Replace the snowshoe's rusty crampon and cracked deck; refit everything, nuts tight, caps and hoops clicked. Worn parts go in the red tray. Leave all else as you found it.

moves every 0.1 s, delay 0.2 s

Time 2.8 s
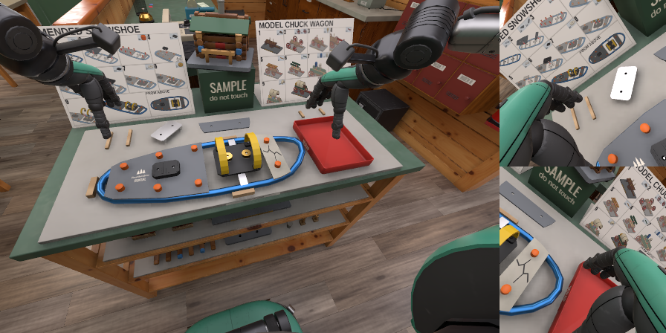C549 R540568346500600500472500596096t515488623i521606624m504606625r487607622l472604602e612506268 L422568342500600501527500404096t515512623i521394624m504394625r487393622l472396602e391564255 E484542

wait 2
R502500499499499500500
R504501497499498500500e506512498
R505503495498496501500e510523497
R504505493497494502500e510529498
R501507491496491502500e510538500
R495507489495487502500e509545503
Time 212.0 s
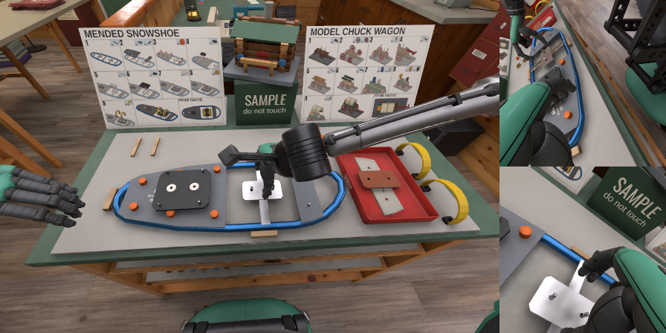C551 R504598319490599496492503600069t515505625i524589625m506589626r490541565l479539559e590515291 L402582285500600500400500493096t515528613i521378614m504377615r487377611l471382591e376566211 E497543

Rr500499501
hold
R500494500500498500500t500504500i500494500m500495500 L507501503
R501487501500494499500t500510500i500488500m500489500 L519503511
R504483504501489499500t500510500i500488500m500488500 L532506519
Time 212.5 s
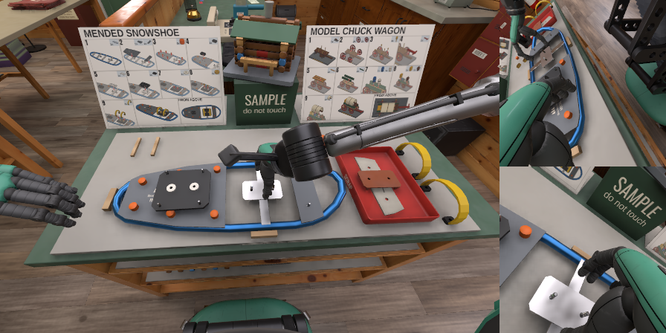C551 R504597318491599496491503600067t515506625i524587625m506587626r490540566l478539559e590515290 L403582285500600500400500493096t515528613i521378614m504377615r487377611l471382591e376566211 E497543

R507485507501485499500t500510500i500488500m500488500 L542507525
R510489509500484499500t500510500i500490500m500489500 L544507525
R512493510500486499500t500509500i500495500m500494500 L538506522
R512496509500488500500t500499499i500499500m500499499e514499487 L532505519501500499500e487454522
R511497509501489500500t500503499i500497500m500496499r500500499l501500499e512500488 L528504516e490429524
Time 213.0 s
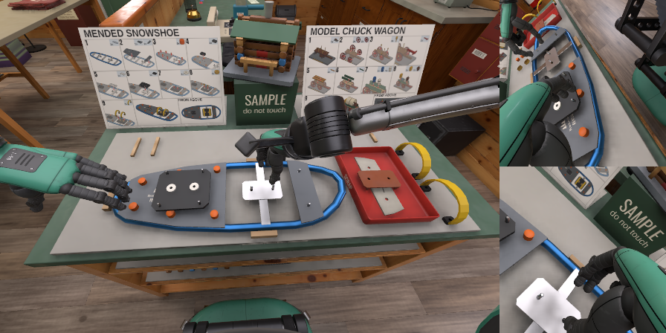C551 R508591322494600495468503595033t515521625i524570625m506569626r490540566l478539559e598513283 L422586296499600499400499494096t515528613i521378614m504377615r487377611l471382591e369553222 E497543

R510498509501491500500t500503500i500498500m500498500r500501500l501500500e511505490 L523504513e499408526
R510498509501492500500t500503500i500499500m500499500e511508492 L519503513e508421526
R510500508500493500500t500504500i500498500m500499500r500500498l500501499e510510493 L518504513e512451527
R510500508500493500500t500501500i500499500m501500500r500500501l500500501e509509493 L519504512
R509500508500493500500t500504500i500498500m500498500r500500499l500500499 L518504512
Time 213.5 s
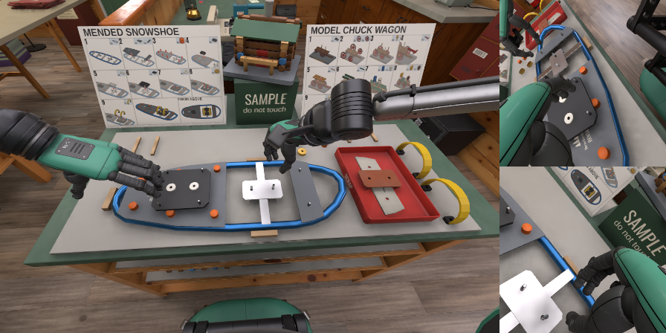C551 R513589326495600495453502588028t515524624i524568625m506568625r490541565l479539559e604515278 L434587303500600499400499494096t515528613i521378614m504377615r487377611l471382591e370516236 E497543

R515500513501490499500t500501500i500501500m500501500r500500501l500500501e511510491 L526504516
R523502519501485499500e513513489 L538506523501500500500
R532505525501482499500t500499500e512514489 L544508525
R535506529501481500500 L540508522e521497540
R535507529501481500500 L525505514e510506523
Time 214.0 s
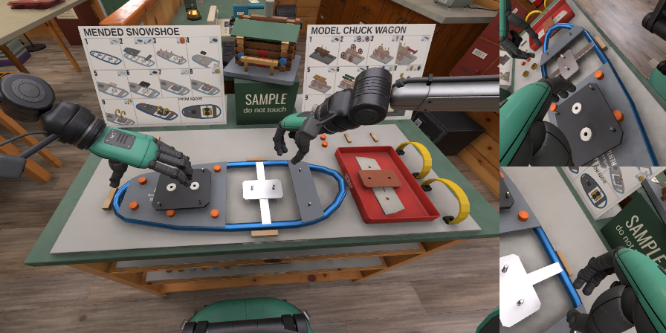C551 R523590334498600496435502576026t515526624i524568625m506568625r490540566l478539559e609520273 L449590312499600500400499494096t515528613i521378614m504377615r487377611l471382591e380506255 E497543

R533507529502481499500 L510501506e502505508
R534508528502481499500 Le500501501
R534509528502481499500
R535510528502481500500
R534511528502480500500
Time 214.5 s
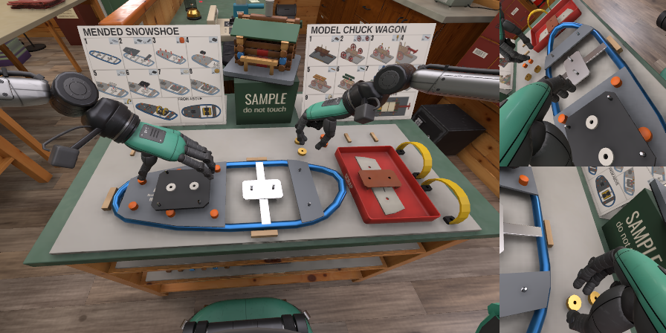C551 R541594350500600497414501551027t515526624i524568625m506568625r490540566l478539559e610526274 L456591316500600500400500494096t515528613i521378614m504377615r487377611l471382591e383507261 E497543

R530510526502481500500
R526509523502482500500
R518506515502488499500
R508503507
R502500501
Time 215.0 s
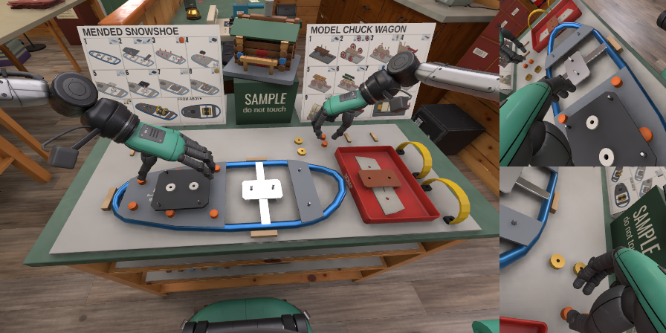C551 R556599361500600500403500522027t515526624i524568625m506568625r490540566l478539559e604533282 L456591316500600500400500494096t515528613i521378614m504377615r487377611l471382591e383507261 E497543

R500500499500500500500
hold
hold
L500505500
L499512499
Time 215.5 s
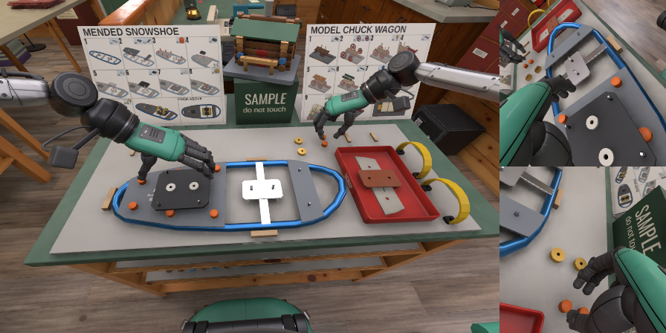C551 R556600362500600500402500522027t515526624i524568625m506568625r490540566l478539559e603534282 L456591316500600500400500494096t515528613i521378614m504377615r487377611l471382591e383507261 E497543

L499517498
L499517498500499500500
L499515499
L499513499
L500512500
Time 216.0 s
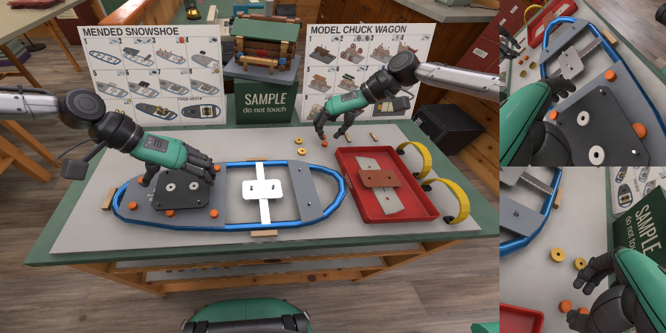C551 R556600362500600500402500522027t515526624i524568625m506568625r490540566l478539559e603533282 L456599315500600500400500493096t515528613i521378614m504377615r487377611l471382591e383509263 E497543

L500511500
L500507500
hold
hold
hold
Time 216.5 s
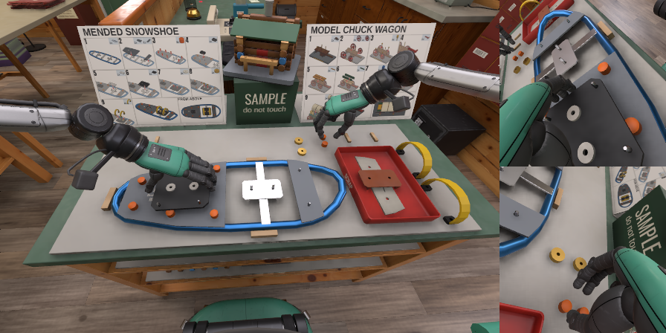C551 R556600362500600500402500522027t515526624i524568625m506568625r490540566l478539559e603533282 L456603315500600500400500493096t515528613i521378614m504377615r487377611l471382591e383512264 E497543

hold
L500500500t500496503i500504503m500505503r500505503l500504504
Lt500495504i500505504m500506504r500506504l500505505
Li500503502m500506504l500505505
Lt500499500m500501500r500505504l500504504
Lt500497501i500504502m500501500r500503502
Lt500491503i500506503m500503500r500502501
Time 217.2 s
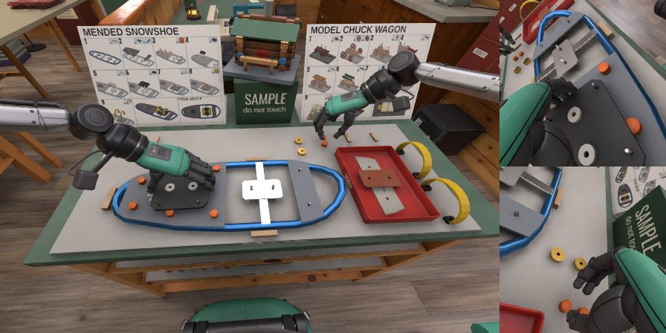C551 R556600362500600500402500522027t515526624i524568625m506568625r490540566l478539559e603534282 L456603315500600500400500493096t515526616i521381616m504382619r487382615l472388597e383512264 E497543

Lt500486505i500508503m500504501r500503501
L500498499
L500496500t499486505i500510504m500507502l500502502
L500493500
L500492500t498487505i500511505m501507503r501503501
L500491499
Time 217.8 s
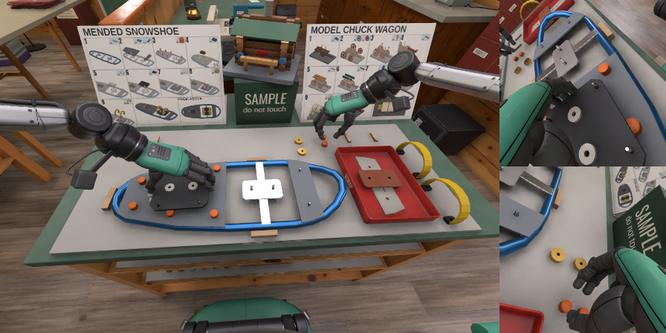C551 R556600362500600500402500522027t515526624i524568625m506568625r490540566l478539559e603533282 L456602315500600500400500493096t516523617i521382616m504382618r487382616l472391599e383511264 E497543

L503488500
L510483501
L521482501
L536488502e517492518
L548495503e522499527
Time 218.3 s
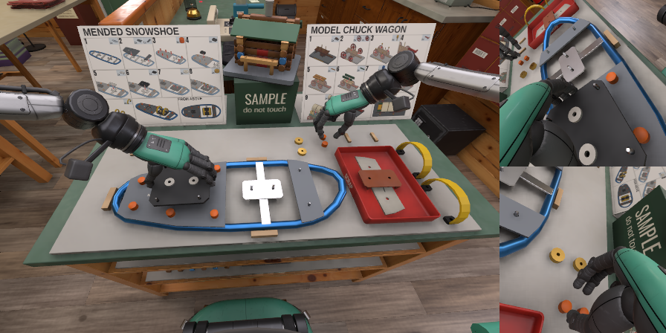C551 R556600362500600500402500522027t515526624i524568625m506568625r490540566l478539559e603533282 L460595315500600500400500493096t515523617i522382617m504382619r488382615l472392600e384508264 E497543

L553500503499501500500e525503531
L553500503e529504531
R500499500 L553499503e532502529
L553500502501501499500e527516528
Re500500500 L550500501e515538525
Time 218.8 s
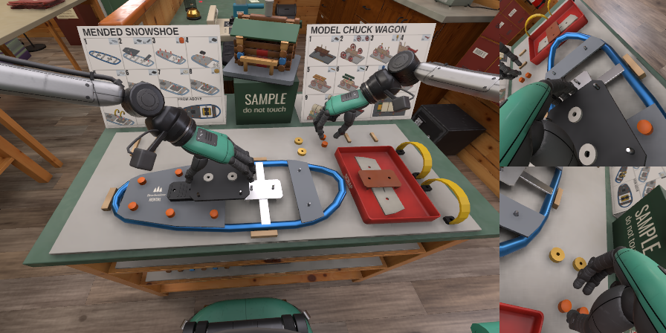C551 R556600362500600500402500522027t515526624i524568625m506568625r490540566l478539559e603533282 L485594317499600499400499494096t515523617i522382617m504382619r488382615l472392600e399508279 E497543

L532501501e505539516
L512500502e500521506
hold
L499500499500499499500
hold
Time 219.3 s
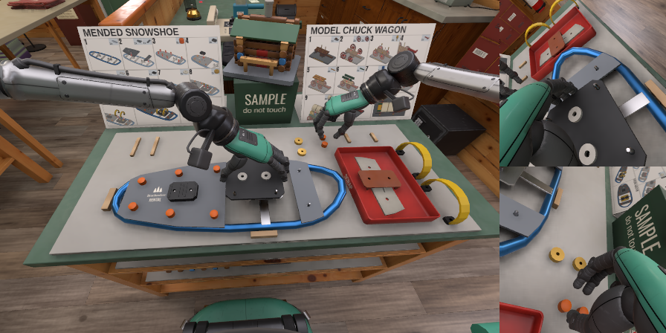C551 R556600362500600500402500522027t515526624i524568625m506568625r490540566l478539559e603534282 L499595317500600500400500495096t515523617i522382617m504382619r488382615l472392600e403519286 E497543

L500500500
hold
R498500500 L498500500 B500498500
R494500499 L494499499 B500495500
R491500499 L492499499 B500492500
R490500499 L490499499 B500490500
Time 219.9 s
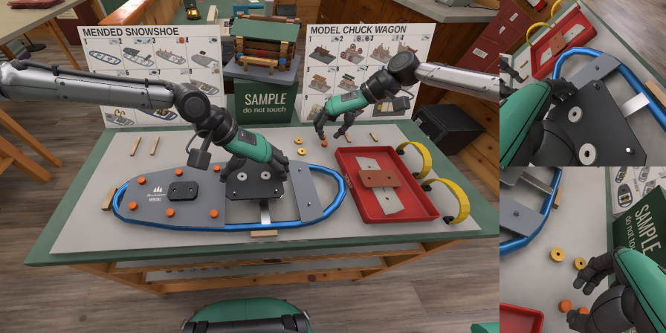C551 R556600362500600500402500522027t515526624i524568625m506568625r490540566l478539559e604534282 L499595317501600500400501494096t515523617i522382617m504382619r488382615l472392600e402520285 E497543

R488499499e496495505 L488500499 B500488500
R486499499 L485500499 B500486500
R485499499 L484499499 B500485500
R485500499 L485499499 B500484499
R485500499 L486499499 B500485499
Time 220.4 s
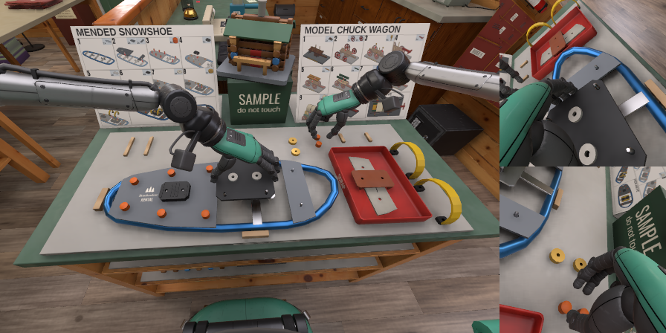C551 R549599362500600500402500522027t515526624i524568625m506568625r490540566l478539559e602532284 L492595317501600500400501494096t515523617i522382617m504382619r488382615l472392600e397520282 E497543

R486500499 L487500499 B500486500
R487500499 L487499499 B500488500
R489499499 L489499499 B500490500
R493499499 L492499499 B500493500
R496499499 B500496500
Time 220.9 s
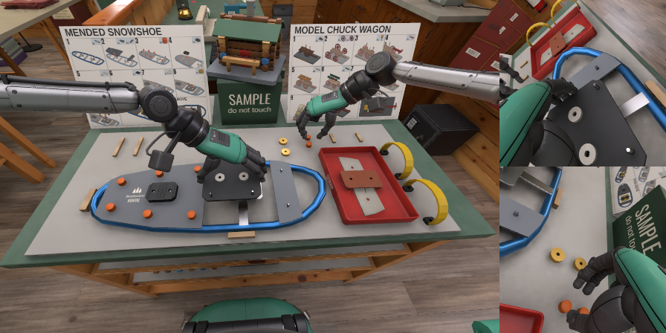C551 R542600361500600500402500522027t515526624i524568625m506568625r490540566l478539559e600532286 L485594317500600500400500494096t515523617i522382617m504382619r488382615l472392600e392521278 E497543

hold
hold
hold
hold
hold
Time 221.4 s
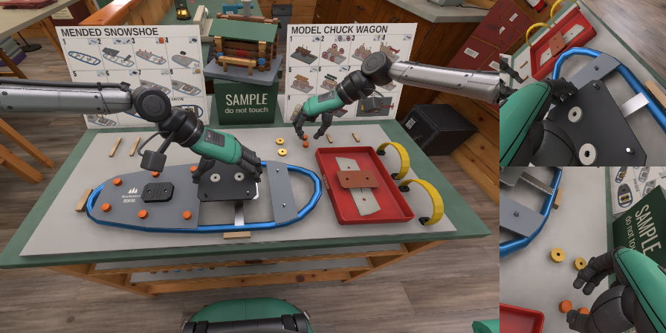C551 R541600361500600500402500522027t515526624i524568625m506568625r490540566l478539559e600532286 L484595316500600500400500494096t515523617i522382617m504382619r488382615l472392600e391521277 E497543

L509502500e508494506
L517506500e518490513
L516510501
L509512501
L503509500501500500500
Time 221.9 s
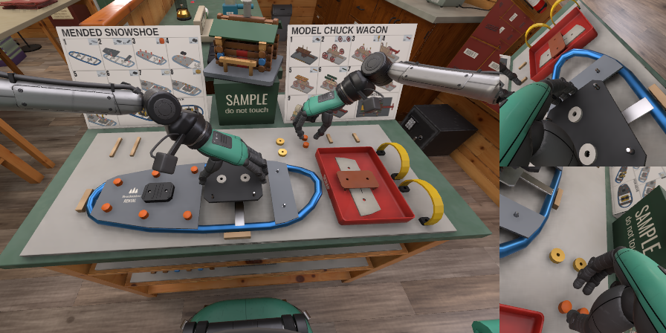C551 R541600361500600500402500522027t515526624i524568625m506568625r490540566l478539559e599532286 L489597317500600499400500494096t515523617i522382617m504382619r488382615l472392600e395519281 E497543

hold
hold
hold
L502504500498501499500
L504509500497501499500e507504506
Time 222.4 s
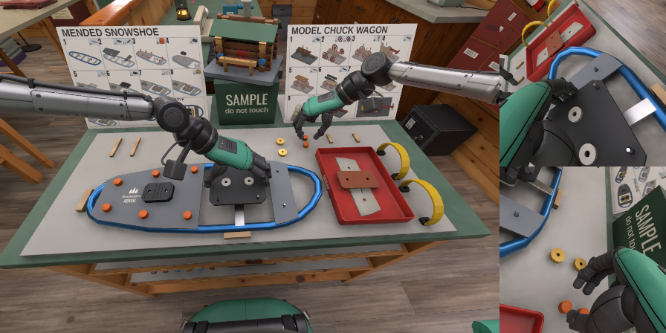C551 R541600361500600500402500522027t515526624i524568625m506568625r490540566l478539559e599532286 L489599317500600500400500494096t515523617i522382617m504382619r488382615l472392600e397520282 E497543

L503511500497501499500e506501505
L501508501e504500503
L500507499e502502502
L499509499t497488504r500503501e502502502
L499512499500500500500e504502503
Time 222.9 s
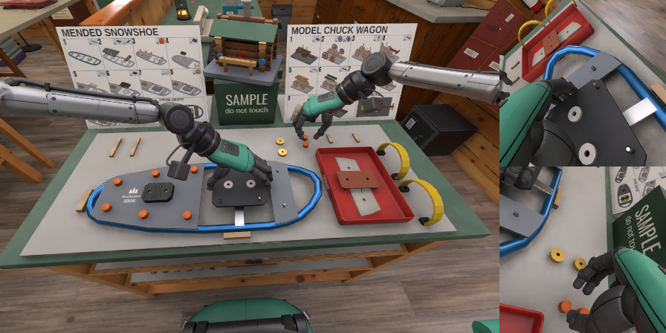C551 R541599361500600500402500522027t515526624i524568625m506568625r490540566l478539559e599532286 L491603317502600497400501495096t516523617i522382617m504382619r488382615l472392600e399521284 E497543

L500514499e504502503
L499516499t500486505i499510505r500503501e505504504
L500516499e504505504
L499513499e503504503
Lr500503501
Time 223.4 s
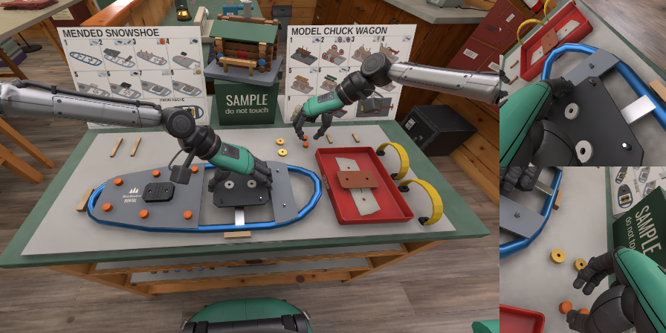C551 R541600361500600500402500522027t515526624i524568625m506568625r490540566l478539559e600532286 L491605318502600498400502495096t517523617i521378615m505383619r488381614l472392600e400520285 E497543

hold
hold
L499504498
L499498498r500502501
L499491499501500502500
L499485499503499502500
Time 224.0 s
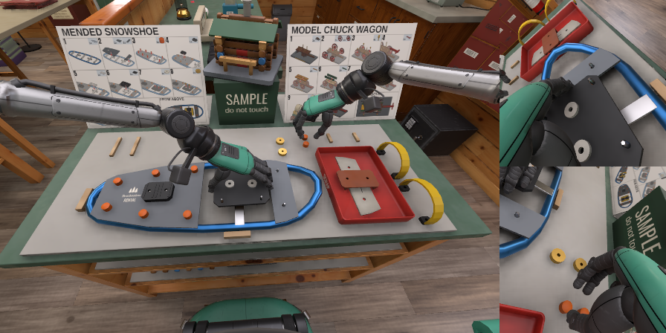C551 R541599361500600500402500522027t515526624i524568625m506568625r490540566l478539559e600532286 L491604317503600498400502495096t517523617i521378615m504383619r488381614l472392600e400519284 E497543

L500486499
L500493498501500501500
L500499499
hold
Lt500486505i499512505m500506501
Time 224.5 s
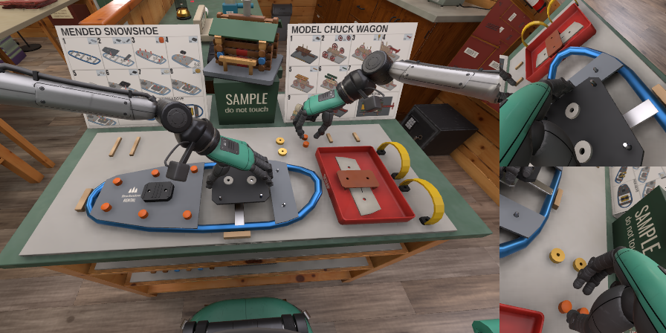C551 R541599361500600500402500522027t515526624i524568625m506568625r490540566l478539559e600532286 L490600317500600501400500494096t517523617i521379615m504383620r488381614l472392600e400515283 E497543

hold
L499500500498500502500
L498503500495501506500
L498506500495502507500e507505506
L499507500e504509505
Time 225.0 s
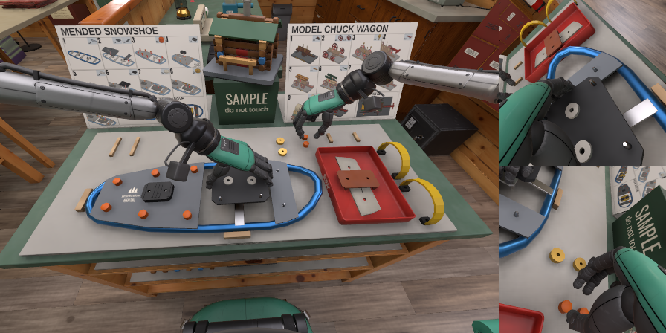C551 R541599361500600500402500522027t515526624i524568625m506568625r490540566l478539559e600532286 L490600317498600499400498494096t517523617i521379615m504383619r488381614l472392600e401515284 E497543

L500507500e499509502
L500507500
L500507500
L500506500
L500507499
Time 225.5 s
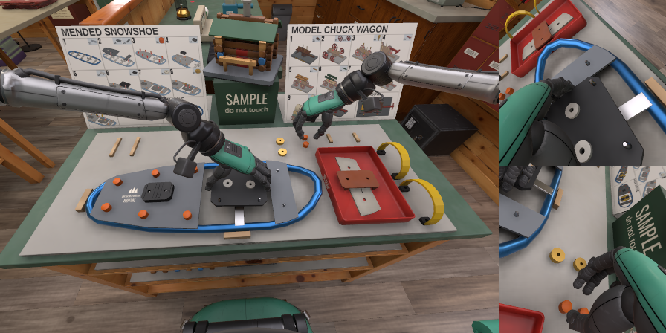C551 R541599361500600500402500522027t515526624i524568625m506568625r490540566l478539559e600532286 L489604317493600495400493496096t517523617i521379615m504383619r488381614l472392600e402519285 E497543

L499506498
L499505499
hold
hold
L500499499
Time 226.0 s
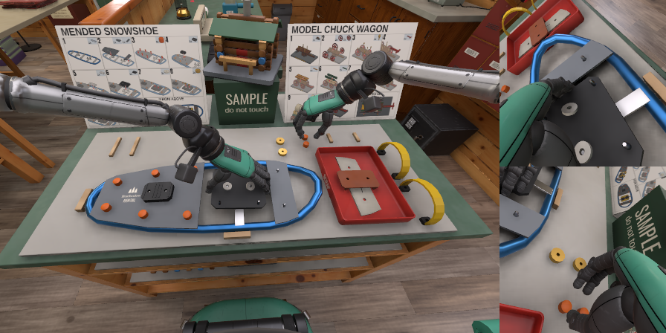C551 R541599361500600500402500522027t515526624i524568625m506568625r490540566l478539559e600532285 L489608316493600495400493496096t517523617i520379615m504383619r487381614l472392600e402520286 E497543

hold
hold
L500499500500500498500
L500498500500500497500t501486505i500512505e496503498
L499498500499500496500e497500498
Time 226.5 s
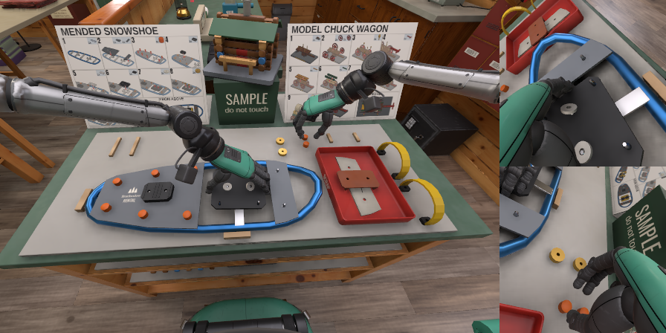C551 R541599361500600500402500522027t515526624i524568625m506568625r490540566l478539559e600532285 L489608316493600495400493496096t517523617i520379615m504383619r487381614l472392600e402520286 E497543

L499497500500500496500e496499497
L499498500500500496500e497501498
L500498500500500496500e495501497
Le498501499
hold
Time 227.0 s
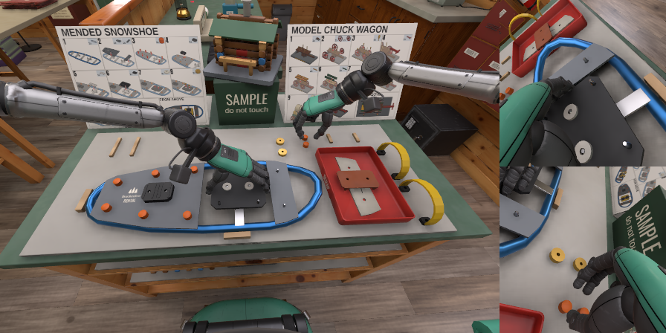C551 R541600361500600500402500522027t515526624i524568625m506568625r490540566l478539559e599532286 L489607317500600495400500497096t518523617i521379615m504383619r487381614l472392600e400521284 E497543

Lt498486505r500503501
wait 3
L500500499
hold
L500501499
L500502499501500499500
L500502499
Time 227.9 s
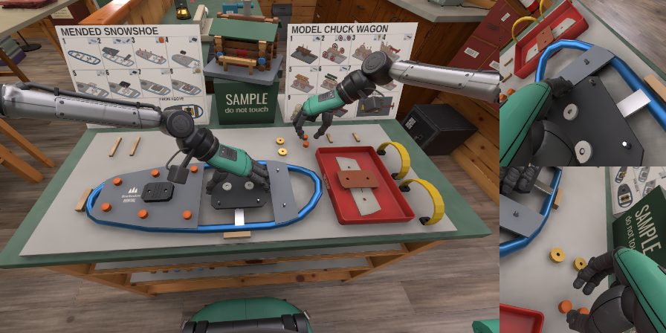C551 R541599361500600500402500522027t515526624i524568625m506568625r490540566l478539559e600532286 L489607317502600495400501496096t517523617i521379615m504383619r487381614l472392600e400521284 E497543

L500502499501500500500
L500504499
L500505499
hold
L500505499e501501501
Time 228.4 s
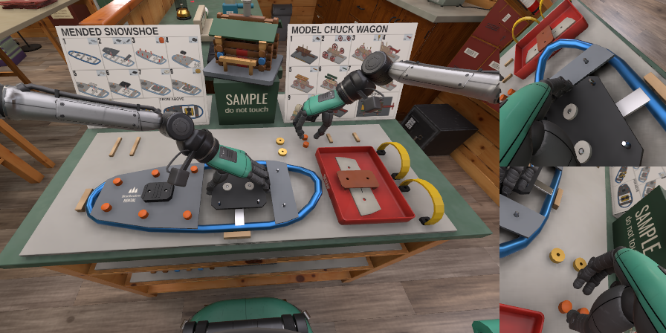C551 R541599361500600500402500522027t515526624i524568625m506568625r490540566l478539559e600532286 L489608317502600496400502496096t518523617i521379615m504383619r487381614l472392600e400521285 E497543

Le502500501
hold
hold
hold
L499504499t497490504i500509504m501505501r500501501l499498499
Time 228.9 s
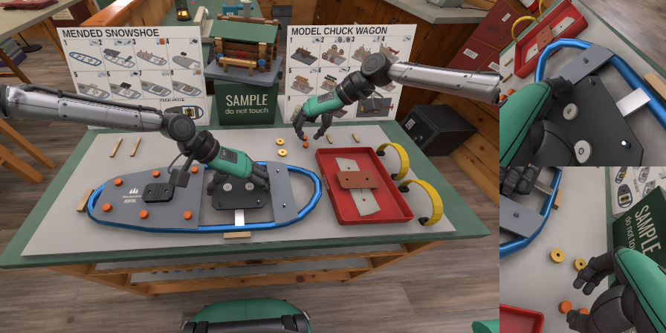C551 R541600361500600500402500522027t515526624i524568625m506568625r490540566l478539559e599532286 L489608317502600496400501496096t518523617i521379615m504383619r487381614l472392600e401521285 E497543

L500502499t499497502i500503502m500502501r500501500l499500500
Lt500501500i500499500m500499500r500500499l501500500
L500502499t498501499i500499499m500499499r500499499l500499499
Lt501501498i500499498m500499498r500498499l500498499
L500500499t502503498i500499498m500498498r500497498l500498498
L500491499t499503498i500498498m500497498r500497497l500497497
L500481499t498504498m500498498r500498498l500497497
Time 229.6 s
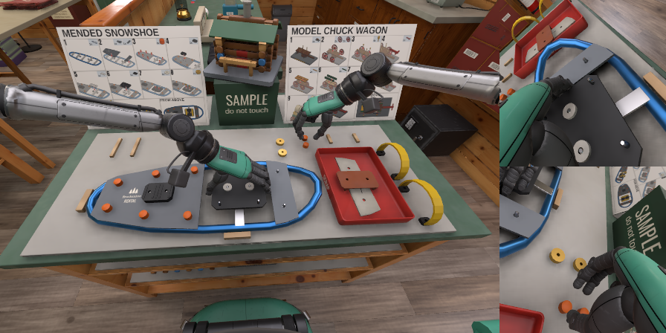C551 R541600361500600500402500522027t515526624i524568625m506568625r490540566l478539559e599532286 L489608317502600496400501496096t518524616i521376612m504380617r487378612l471390599e400521285 E497543

L500474500t499502498i500499500r500501500l500498499
L499473500t500501499i500503502m500499499r500501502l500497498
L491473500500500503500t499500500i500504503r500501501l500493494
L480476499500500506500
L465481498501499508500l500496496
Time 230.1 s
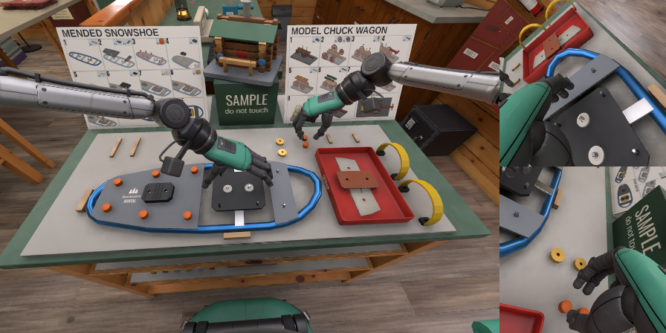C551 R541600361500600500402500522027t515526624i524568625m506568625r490540566l478539559e599532286 L489598317502600496400502496096t515528614i521376612m504377615r487377611l471386595e398515281 E497543

L453488495501500508500
L447493495500500507500
L446496495500500506500
L447497495500500506500
L447497496500500506500
